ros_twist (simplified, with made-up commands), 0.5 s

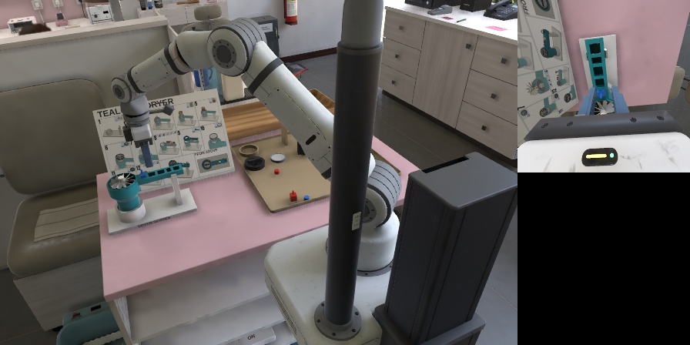R 562 394 193, -1 0 -100, -100 4 1, 29. Base. Camera -456 427 771, 78 -28 -56, -38 -92 -6

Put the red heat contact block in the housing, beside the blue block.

twist: {linear: {x: -0.076, y: -0.212, z: -0.053}, angular: {x: -0.02, y: 0.00, z: -0.13}}
gripper: {position: 0.034}
cmd_vel: {linear: {x: 0.000, y: 0.000}, angular: {z: 0.000}}
